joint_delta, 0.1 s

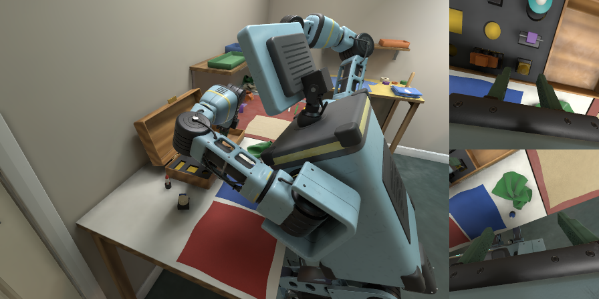R joints 34 138 44 109 148 -100 46, 347 -257 1111, 0 0 -100, 0 -100 0, 110. L joints 144 5 -90 92 95 -93 97, 499 -47 890, 20 4 -98, 18 -98 0, 45. Torso joints 245. Base. Camera 60 650 1374, 44 -71 -55, -84 -54 3

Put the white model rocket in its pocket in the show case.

R500501500500500500500500 L506511506504505493494500
